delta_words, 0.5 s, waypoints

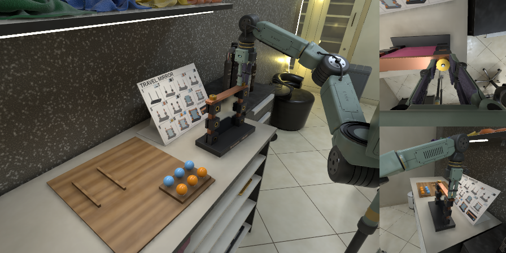R 245 371 1063, 0 100 1, 71 0 70, 28. Base. Camera 625, 1 50 87, 100 -1 0

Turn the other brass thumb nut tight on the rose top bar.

R right 0 cw 46 tipright 1 close 15 B500500500
